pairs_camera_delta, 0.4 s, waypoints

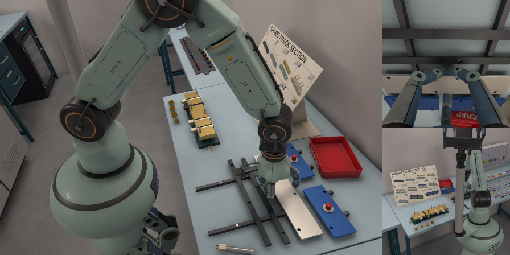R 230 180 767, 16 76 63, 29 -65 70, 45, tips 0 -10 146, 9 5 146, -62 35 147. Base. Camera 677, -13 -76 -63

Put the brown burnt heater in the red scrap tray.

position x=-21 y=-36 z=-14 rotation rx=-1.1 ry=-3.7 rz=-3.0 grip=-1 thumb thumb_x=+0 thumb_y=+0 thumb_z=+0 index index_x=+0 index_y=+0 index_z=+0 middle middle_x=+1 middle_y=+0 middle_z=+0 | base forward=-1 left=+0 turn_left=+0.0
